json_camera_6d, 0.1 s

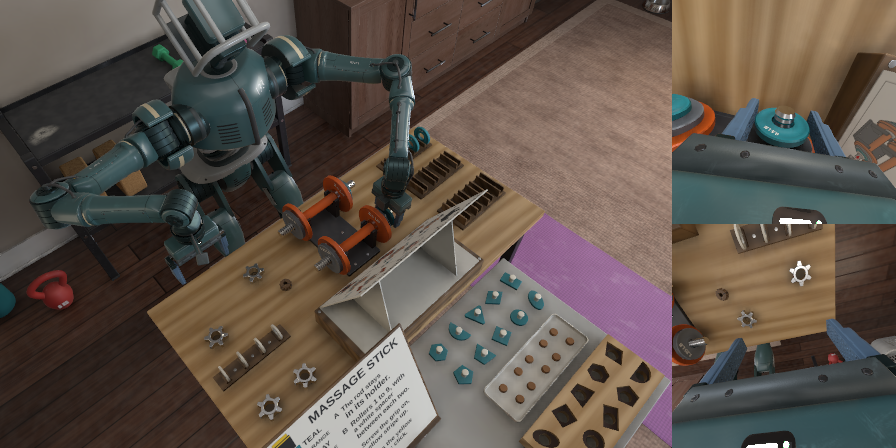R -313 93 1160, 1 60 80, -74 54 -40, 110. L 152 -26 1453, -3 55 83, 67 63 -39, 67. Base. Camera 1216, -3 -61 -79
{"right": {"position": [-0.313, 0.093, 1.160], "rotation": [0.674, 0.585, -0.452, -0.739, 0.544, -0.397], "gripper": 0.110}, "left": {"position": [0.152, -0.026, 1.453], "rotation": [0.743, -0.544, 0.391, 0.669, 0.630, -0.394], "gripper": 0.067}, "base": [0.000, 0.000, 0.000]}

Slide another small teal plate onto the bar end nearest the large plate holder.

{"right": {"position": [-0.313, 0.093, 1.160], "rotation": [0.674, 0.585, -0.452, -0.739, 0.545, -0.397], "gripper": 0.110}, "left": {"position": [0.136, -0.015, 1.444], "rotation": [0.743, -0.543, 0.392, 0.669, 0.630, -0.395], "gripper": 0.057}, "base": [0.000, 0.000, 0.000]}
